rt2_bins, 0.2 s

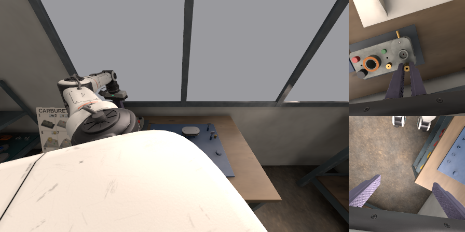R 441 5 423, 0 0 -100, 0 100 0, 128. L -18 814 103, 0 0 -100, -88 48 0, 13. Base. Head 70 38. Camera 100 81 586, 27 74 -61, 94 -34 0

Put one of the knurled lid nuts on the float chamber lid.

0 128 128 128 128 128 128 0 128 128 128 128 128 44 254 128 128 128 128 128
